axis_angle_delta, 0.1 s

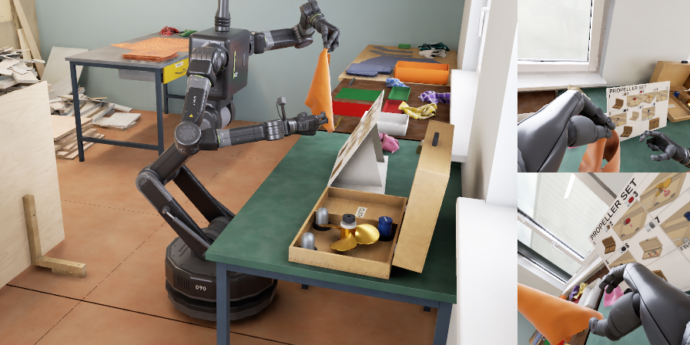R 424 -137 970, 0 100 0, 100 0 0, 50, tips 15 14 124, 23 80 125, 6 79 125, -10 40 66, -22 39 60. L 423 78 1192, 0 -71 -71, -100 -1 0, 0, tips 14 -43 126, 26 -49 125, 4 -52 126, -10 -43 56, -22 -42 51. Base. Camera 821 -2252 1556, -26 90 -36, 96 28 2

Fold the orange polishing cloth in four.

right gripper: 5.0; thumb: 0.0 0.0 0.0; index: 0.0 0.0 0.0; middle: 0.0 0.0 0.0; ring: 0.0 0.0 0.0; little: 0.0 0.0 0.1
left position: 0.0 0.0 0.0; thumb: 0.3 -2.6 -1.0; index: -0.5 1.1 -0.4; middle: 0.1 1.1 -0.6; ring: -0.1 0.0 0.0; little: 0.1 0.1 0.1
base: 0.0 0.0 0.0
